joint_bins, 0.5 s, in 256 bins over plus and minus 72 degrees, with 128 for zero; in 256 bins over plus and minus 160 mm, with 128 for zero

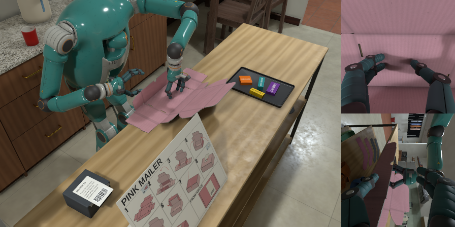R joints 7 24 3 137 -94 57 130, 363 -85 92, 42 91 -9, -1 10 99, 83, tips 0 -52 146, 12 48 147, -12 48 147. L joints 106 38 -83 90 -89 81 -17, 492 17 19, 1 1 -100, -3 -100 -1, 56, tips 0 36 145, 12 -37 147, -12 -36 147. Torso joints 434. Base. Camera 1178 -984 995, -43 60 -68, 81 58 0

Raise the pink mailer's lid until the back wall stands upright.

127 128 128 128 129 128 127 162 128 128 128 128 128 128 128 128 128 128 128 128 128 128 128 128 123 128 130 128 128 128 128 128 127 128 128 128 128 128
